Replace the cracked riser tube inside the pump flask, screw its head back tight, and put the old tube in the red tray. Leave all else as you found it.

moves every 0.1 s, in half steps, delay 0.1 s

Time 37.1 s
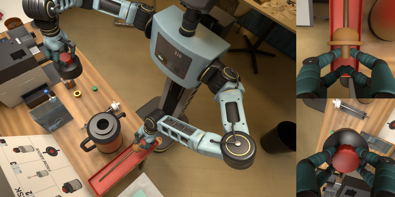C560 R427643378500600501455501411032t519476630i519524630m481525630r481475630e442618447 L513716313483597484433500574010t519513630i519486630m481496628r481505628e579629284

Ri505460477m505460477r505541476
Ri505460477m505460477r505541476 L501498501499498501500
Ri505460477m505460477r505541476 L501498501
Ri505460477m505460477r505541476
Ri505460477m505460477r505541476
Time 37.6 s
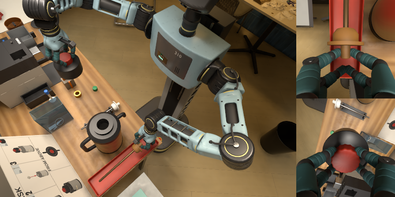C560 R427643378500600501455501411032t519476630i519524630m481525630r481475630e442618447 L513717313483597483433501574010t519513630i519486630m481496628r481505628e579629284

Ri505460477m505460477r505541476
Ri505460477m505460477r505541476
Ri505460477m505460477r505541476 L503500500
Ri505460477m505460477r505541476 L501500499
Ri505460477m505460477r505541476
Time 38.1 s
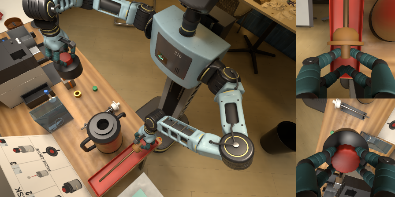C560 R427643378500600501455501411032t519476630i519524630m481525630r481475630e442618447 L513717313483597483433501574010t519513630i519486630m481496628r481505628e579629284

Ri505460477m505460477r505541476
Ri505460477m505460477r505541476
Rt498525490i505460477m505460476r505541475 Lt499475487i501539471
Ri505460477m505460476r505541475
Ri505460477m505460477r505541476 L503508503
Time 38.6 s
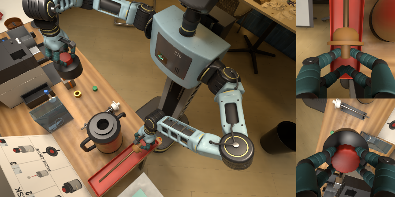C560 R427643378500600501455501411032t519476630i519524630m481525630r481475630e442618447 L513717313483597483432501574010t518513630i519487630m481496628r481505628e579629284

Ri505460477m505460477r505541476 L503518503
Ri505460477m505460477r505541476 L503538503500502500500
Ri505460477m505460477r505541476 L501550501
Ri505460477m505460477r505541476 L501558501
Ri505460477m505460477r505541476 L501556501
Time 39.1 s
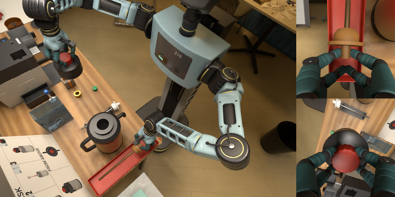C560 R427643378500600501455501411032t519476630i519524630m481525630r481475630e442618447 L513724313483597484433501574010t518513630i519487630m481496628r481505628e576633284

Ri505460477m505460477r505541476 L503548500501500501500e492538503
Ri505460477m505460477r505541476 L503538500t501481491i500531480m500523484r500476484e501538501
Ri505460477m505460477r505541476e501496501 L504526501t500493498i500512495m500509496r500491496
Ri505460477m505460477r505541476 L503516500500500500500t500501500i500499500m500499500r500501500
Ri505460477m505460477r505541476 L501508501t500503500i500497500m500497500r500503500
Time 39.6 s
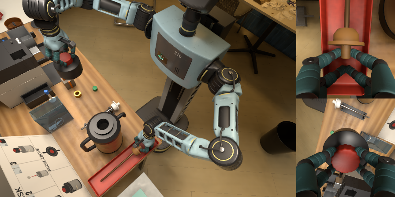C560 R427643378500600501455501411032t519476630i519524630m481525630r481475630e442617447 L513734313483597484433500574012t518514630i519486630m481495628r481506628e576640285

Ri505460477m505459477r505541476 Lt500504500i500495500m500495500r500505500
Ri505460477m505459477r505541476
Ri505460477m505460477r505541476 Li500498500m500495501r500505501
Ri505460477m505460477r505541476 Lm500495501r500505501
Ri505460477m505460477r505541475 L503496500t500504500i500496500m500490501r500509501
